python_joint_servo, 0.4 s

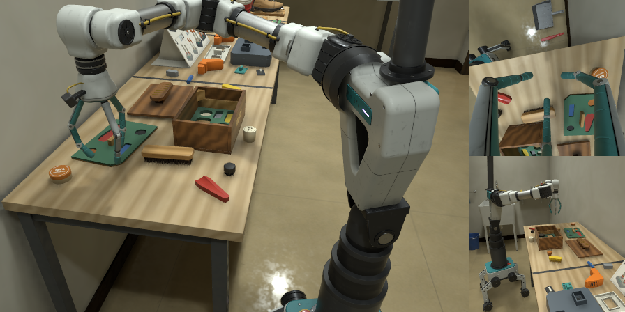R joints 110 44 -92 106 101 -94 119, 603 -177 142, -1 0 -100, 55 -83 -1, 70, tips 0 -41 200, 35 21 199, -36 21 200. Torso joints 251. Base. Camera 399 601 633, -10 -83 -55, -99 11 2
arm.servo_j([1.929, 0.760, -1.609, 1.851, 1.767, -1.643, 2.079])
arm.gripper.move(0.070)
arm.move_thumb(0.000, -0.041, 0.200)
arm.move_index(0.035, 0.021, 0.199)
arm.move_middle(-0.036, 0.021, 0.200)
torso.move(0.251)
base.move(0.000, 0.000, 0.000)

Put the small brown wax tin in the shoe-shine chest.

arm.servo_j([1.861, 0.683, -1.655, 1.508, 1.688, -1.598, 1.805])
arm.move_thumb(0.000, -0.042, 0.200)
arm.move_index(0.036, 0.021, 0.199)
arm.move_middle(-0.036, 0.020, 0.199)
